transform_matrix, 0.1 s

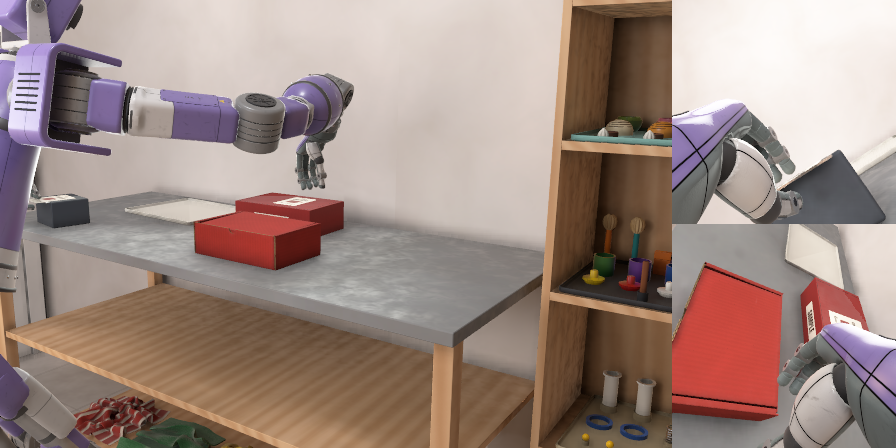R 597 -285 185, -6 -16 -98, 35 92 -17, 57, tips 15 6 125, 21 79 125, 4 78 125, -13 77 121. L 385 563 76, 84 -15 -53, -52 9 -85, 18, tips 15 -30 124, 21 -63 126, 4 -63 125, -12 -63 122. Base. Camera -639 -1273 433, 78 58 -21, 60 -80 1
right matrix: -0.936 0.348 -0.060 0.597 0.353 0.922 -0.162 -0.285 -0.001 -0.173 -0.985 0.185; gripper: 0.057; thumb: 0.015 0.006 0.125; index: 0.021 0.079 0.125; middle: 0.004 0.078 0.125; ring: -0.013 0.077 0.121
left matrix: -0.174 -0.521 0.836 0.385 -0.985 0.092 -0.148 0.563 0.000 -0.849 -0.529 0.076; gripper: 0.018; thumb: 0.015 -0.030 0.124; index: 0.021 -0.063 0.126; middle: 0.004 -0.063 0.125; ring: -0.012 -0.063 0.122
base: 0.000 0.000 0.000

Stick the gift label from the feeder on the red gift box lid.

right matrix: -0.936 0.348 -0.059 0.597 0.353 0.922 -0.161 -0.285 -0.001 -0.172 -0.985 0.185; gripper: 0.040; thumb: 0.015 0.017 0.125; index: 0.021 0.072 0.125; middle: 0.004 0.073 0.125; ring: -0.013 0.072 0.121
left matrix: -0.173 -0.522 0.835 0.392 -0.985 0.092 -0.147 0.561 0.000 -0.848 -0.530 0.077; index: 0.021 -0.064 0.125; middle: 0.004 -0.064 0.125
